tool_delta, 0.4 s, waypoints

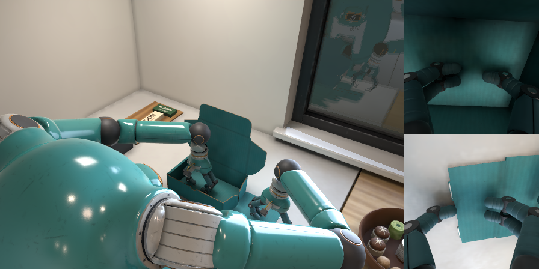R 211 842 736, -13 99 9, -79 -16 59, 40, tips 0 -31 130, 12 26 130, -12 26 131. L -5 845 902, 0 100 0, -81 0 58, 30, tips 0 24 129, 12 -23 130, -12 -23 130. Base. Camera 847, 0 56 83, 100 -1 0

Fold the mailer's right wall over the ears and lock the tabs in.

R499511482499500500486t500503500i500501500m500500500 L501500509499501500509t500502502i500493504m500493504 B500500500
